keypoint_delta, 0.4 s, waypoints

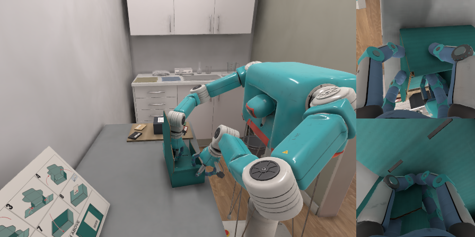R -26 555 785, -6 100 0, 27 1 -96, 1, tips 0 -7 123, 8 0 122, 0 7 123, -7 0 123. L 88 513 646, -36 89 29, -50 9 -86, 49, tips 0 33 123, 28 0 122, 0 -29 122, -32 0 122. Base. Camera 1374, -1 40 92, 100 1 0

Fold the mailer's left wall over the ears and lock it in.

R500505500504500496501499504t498513492i480502485m496471475r520502487 L491500518515506459521522466t500498500i505500501m500497501r500501501 B500500500
